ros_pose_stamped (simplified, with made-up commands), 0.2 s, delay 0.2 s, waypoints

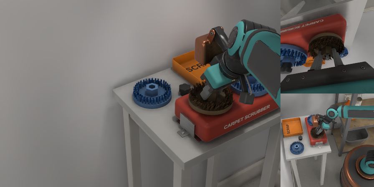R 550 -189 101, 50 2 -86, -4 100 0, 32. Camera -140 375 753, 71 -37 -60, -49 -87 -3
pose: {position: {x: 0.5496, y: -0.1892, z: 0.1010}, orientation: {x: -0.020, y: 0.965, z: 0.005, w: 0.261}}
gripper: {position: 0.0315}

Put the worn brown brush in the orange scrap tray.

pose: {position: {x: 0.5496, y: -0.1896, z: 0.1438}, orientation: {x: -0.021, y: 0.965, z: 0.005, w: 0.261}}
gripper: {position: 0.0226}
